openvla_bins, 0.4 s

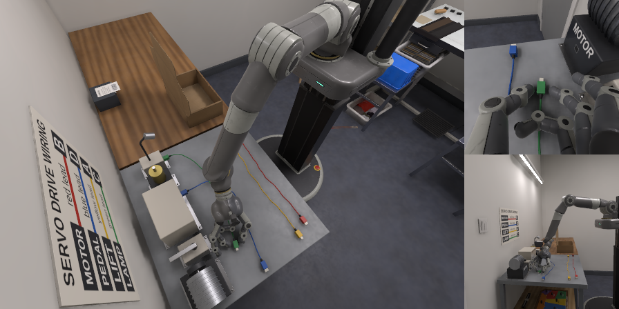R 8 314 803, 20 95 23, -96 24 -17, 28, tips 0 -27 176, 30 66 178, 0 25 178, -30 -25 119. Camera 1669, 1 -54 -84

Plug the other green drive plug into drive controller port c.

128 128 128 128 128 128 0 128 136 128 128 128 128 128 114 124 128 128 128
